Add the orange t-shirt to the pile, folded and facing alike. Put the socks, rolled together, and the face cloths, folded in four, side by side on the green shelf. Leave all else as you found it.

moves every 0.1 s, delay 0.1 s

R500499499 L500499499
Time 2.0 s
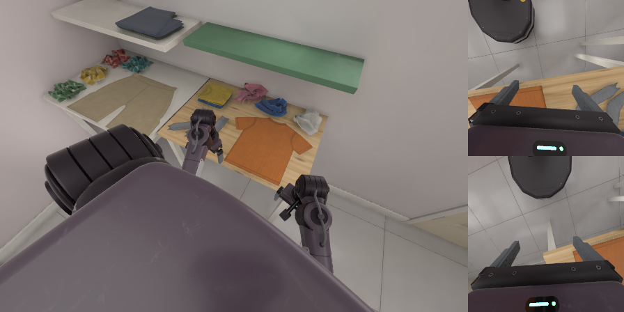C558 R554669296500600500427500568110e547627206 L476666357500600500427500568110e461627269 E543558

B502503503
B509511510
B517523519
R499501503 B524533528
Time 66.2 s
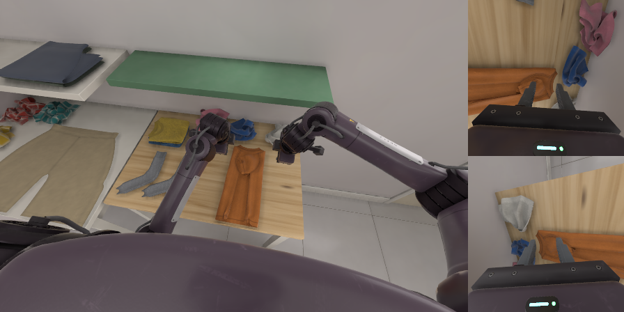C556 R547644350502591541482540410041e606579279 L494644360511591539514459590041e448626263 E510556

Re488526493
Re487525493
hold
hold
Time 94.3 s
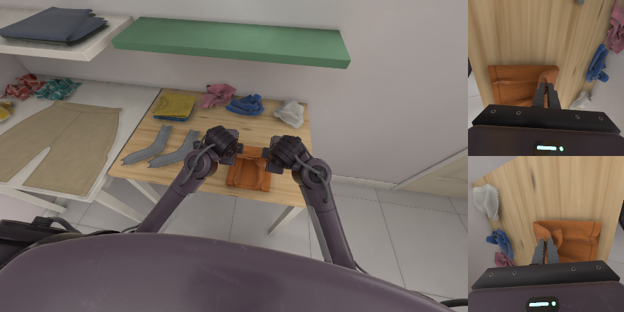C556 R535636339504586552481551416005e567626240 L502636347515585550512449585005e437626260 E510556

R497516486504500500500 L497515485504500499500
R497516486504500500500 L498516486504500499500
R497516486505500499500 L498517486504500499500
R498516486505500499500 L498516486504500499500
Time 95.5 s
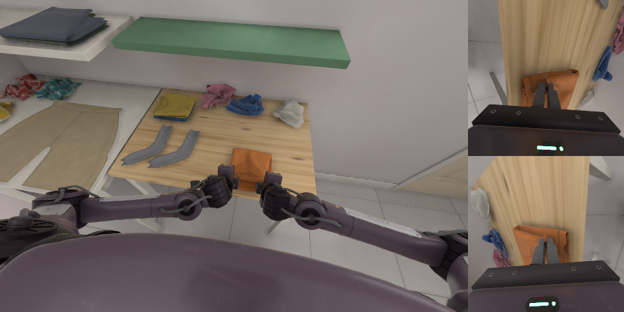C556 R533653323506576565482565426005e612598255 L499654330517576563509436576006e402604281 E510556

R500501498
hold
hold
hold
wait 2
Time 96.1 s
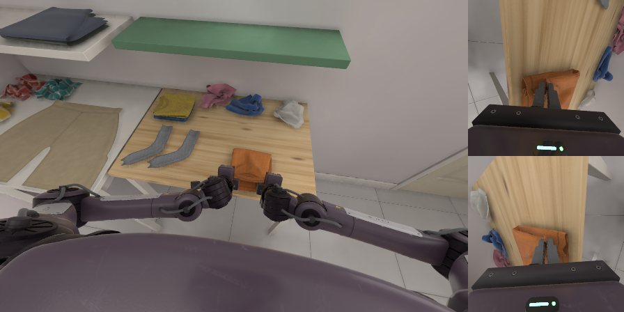C556 R533654323506576564482564426005e612597255 L499654330517576562509436576006e402603282 E510556

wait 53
R500500498 L499501497
R500501496 L498502496501500500500
R500502495501500499500 L498502496
R500503495 L498502496501500500500
R500502496501500500500 L498502495501500500500
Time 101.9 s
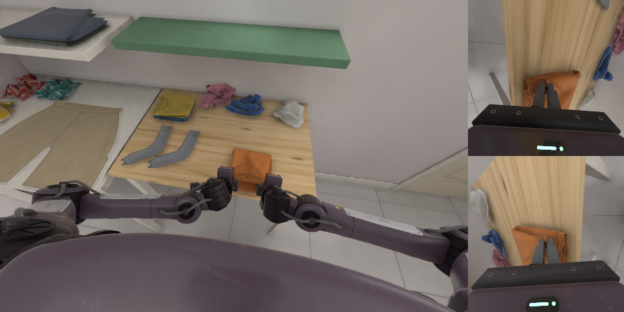C556 R533654322507576565482565426005e613595257 L499654329517576563509435576006e402601284 E510556

R500502495501500500510 L498501495502500500506
R500501496502500500507 L499501495
R500501496 L499501496
R500500496501500499500 L499500496
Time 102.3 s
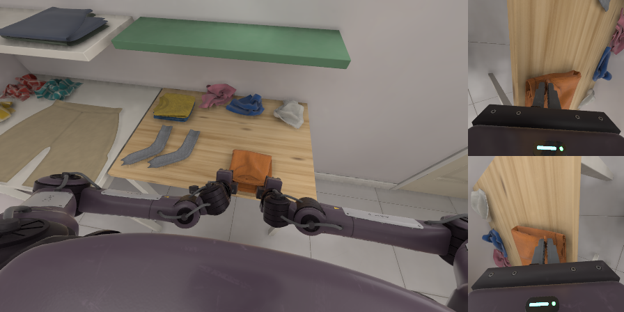C556 R533655321507575566482566427005e613591262 L498655328517575564509434574006e402598288 E510556

R500499496500500499515 L499499497501499500514
R499498497500500500500 L500498497
R500498497 L500497496500500500500
R500497496 L499497495
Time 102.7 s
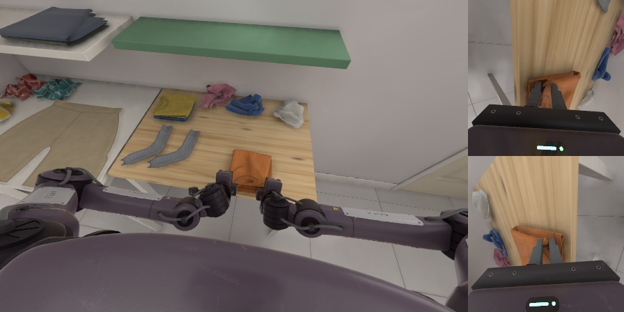C556 R533655320507574566482567427012e613589263 L498655327517574565509433574020e403597291 E510556

R499497495 L499497495
R498497493499500500500 L499497493499500500500
R498496491498500500500 L499496490498500500500
R498495486497500500500 L498495486497500501500
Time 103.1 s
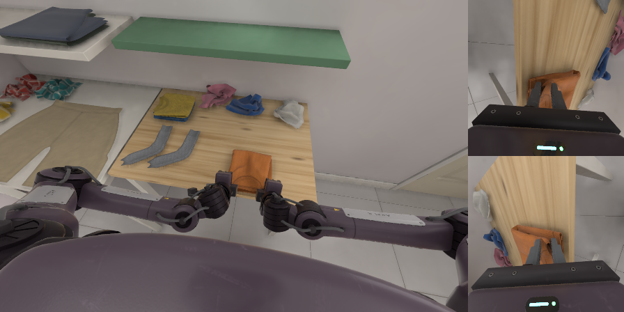C556 R532654318507575566482566427020e614589263 L497654325517575564509434575020e403596291 E510556

R497493484496500501510 L498493483496501501510
R496491488495498501500 L500492486495500500500
R500491493494497500500 L498491492494497499500
R506491496494497499500 L496490497493496499500
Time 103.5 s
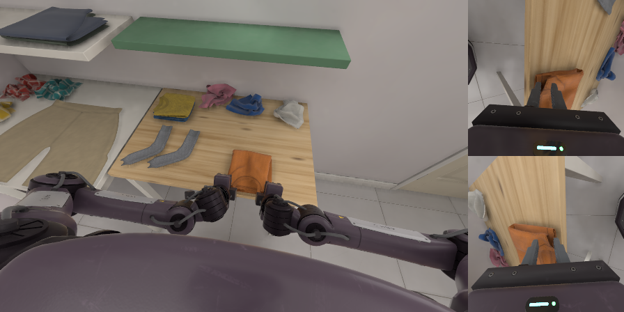C556 R531651313505579561483561423030e614597252 L497651320517579559509439578020e400598286 E510556

R509490498494497499500 L496490499493496499500
R511488499494496499500 L496490500493495498500
R516487499494496499500 L494488502493494498500
R521486499494496499500e447526451 L492486502492494498500
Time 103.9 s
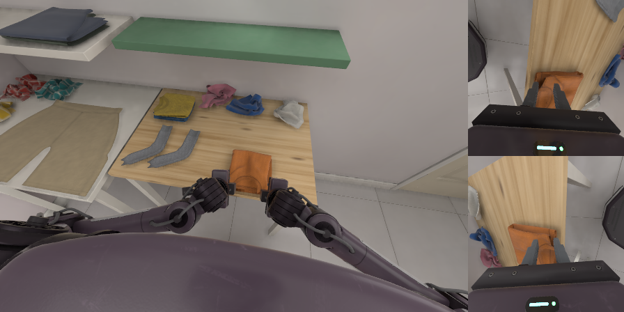C556 R534647312503585553488553416030e603613227 L495647319515585551503448585030e403611266 E510556

R523486499494497498500e442521463 L492485502493494498500
R523485500494497498500e441516478 L492485502493494499500
R523485501494497499500e447512491 L493485502494495499500
R521486501495497499500e456509501 L494486502495496498500
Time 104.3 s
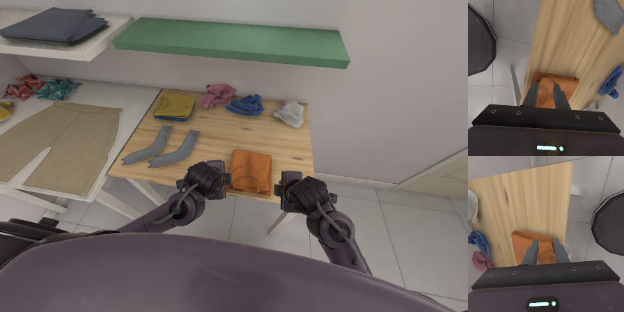C556 R544641312501590544494544411030e577623210 L492641321513590542494458591030e412619256 E510556

R519487501496498499500e467507508 L494488502495497499500
R514490501497499499500 L496491500496498500500
L498495500
R502498500 L499498499500499500500
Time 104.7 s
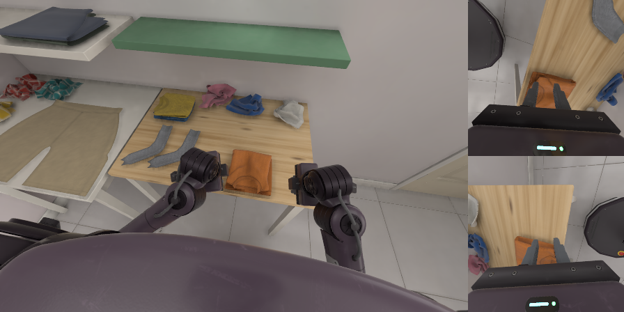C556 R552636312501593538498538408030e561625211 L490636321513593535489466593030e417621255 E510556

L500499499
hold
hold
hold
hold
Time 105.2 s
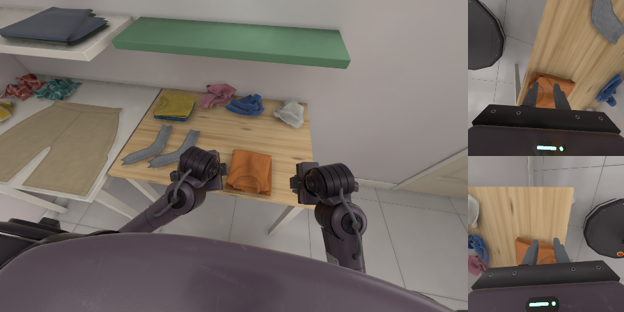C556 R553635312501593538498538407030e561626211 L489635321513593535488466593030e417621255 E510556

L501500499
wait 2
L500499499
R500499499
R500496499e497496501 L500495499e500496502
R500489499e497489501 L500489499e500489502
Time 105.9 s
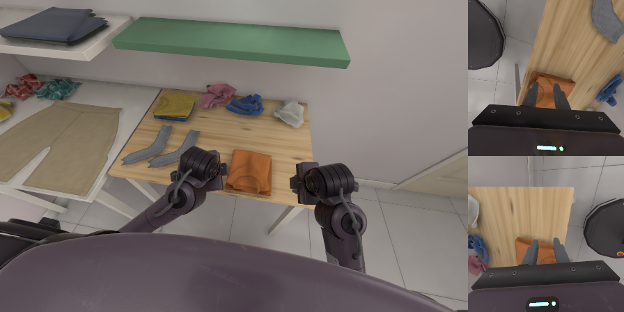C556 R553635312501593538498538407030e561626211 L490635321513593535488466593030e417621255 E510556

R499481499e499483501 L500482499e500483501
R499475499e499481503 L500476499e501480502
R500475499e498480503 L500474499e502480502
R500477499e499480502 L500476499e501480501
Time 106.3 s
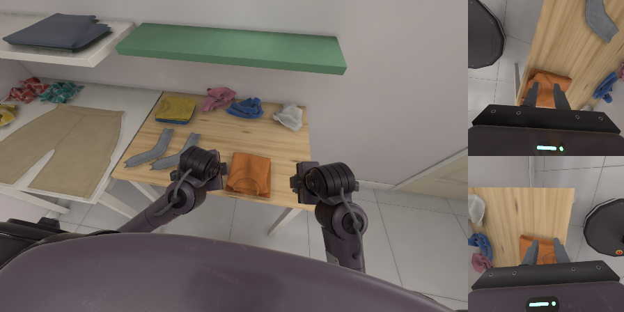C556 R552634312501593538498538408030e560626212 L490634321513593536488466593030e417621257 E510556

R500479499e500480501 L500479499e501480500
R500480499e500480500 L500480499e501480499
R500480499e500480500 L500480499e501480499
R500480499e500480500 L500480499e500480500
